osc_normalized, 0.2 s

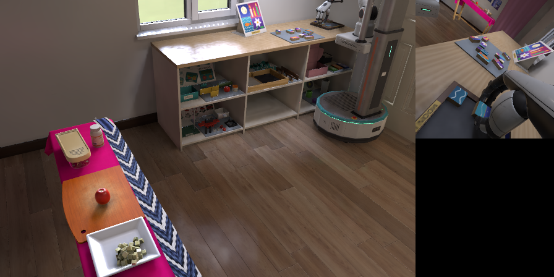R 643 -92 45, -1 0 -100, -10 99 0, 35, tips 22 38 177, 33 94 178, 9 94 178, -15 61 80, -31 59 72. Base. Camera -2009 2561 1005, 74 -39 -54, -46 -89 1

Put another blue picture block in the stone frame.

[0.003, 0.005, -0.002, 0.000, 0.000, 0.000, 0.70, -0.004, -0.008, 0.000, 0.002, 0.006, 0.001, 0.000, 0.000, 0.000, 0.000, 0.000, 0.000, 0.000, 0.000, 0.000, 0.000, 0.000, 0.000]
